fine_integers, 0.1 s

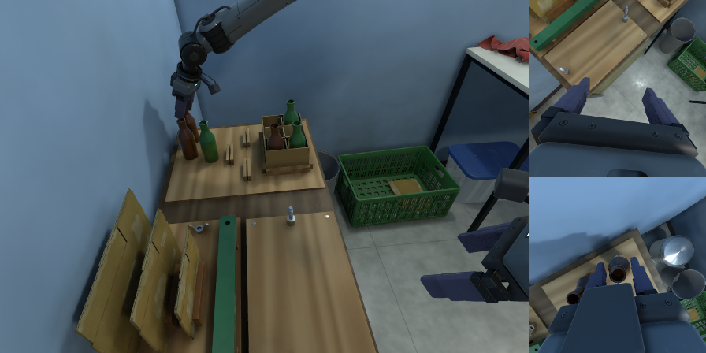R 532 -660 119, 26 -29 -92, -75 -67 0, 46. L 446 144 214, 10 -55 -83, -99 -10 -5, 94. Base. Camera 759 192 593, -37 -63 -68, -83 56 -7
53206,-66046,11884,26774,-12002,5371,4552,44556,14391,21426,19894,-18327,6598,9400,0,0,0

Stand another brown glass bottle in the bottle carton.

53204,-66044,11884,26783,-12011,5363,625,44557,14389,21431,19894,-18327,6598,9400,0,-8,0
